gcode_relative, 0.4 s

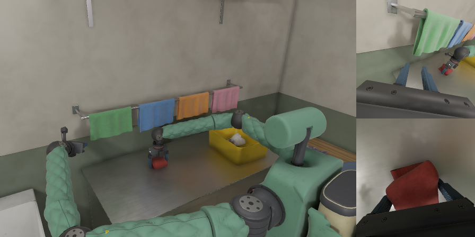R 888 47 13, 0 0 -100, -12 -99 0, 102. L 941 484 280, 62 -71 -34, -75 -66 0, 32. Base. Camera -270 881 948, 70 -59 -40, -64 -77 3

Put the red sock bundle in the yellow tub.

T1 G91 G1 X0.4 Y0.6 Z-0.1 A-0.1 B0.1 C0.0 S93.7
